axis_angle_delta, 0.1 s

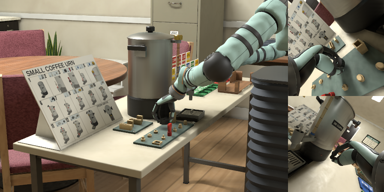R 451 -93 132, 38 38 -84, 86 18 47, 0, tips 12 40 103, 21 40 101, 2 41 103. L 452 243 41, -1 0 -100, -99 -11 1, 30, tips 13 -19 104, 20 -61 105, 5 -62 105. Base. Camera -286 1744 548, 47 -85 -24, -88 -48 0

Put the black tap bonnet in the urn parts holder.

right position: 0.0 0.0 0.0; thumb: -0.1 -0.4 0.1; index: 0.0 0.0 0.0; middle: -0.1 0.1 0.1
left position: 0.0 0.2 -1.4; rotation: 0.38 -0.56 -0.73 0.6; gripper: 1.5; thumb: 0.1 -1.1 -0.2; index: -0.1 0.7 -0.1; middle: 0.0 0.6 -0.1
base: 0.0 0.0 0.0
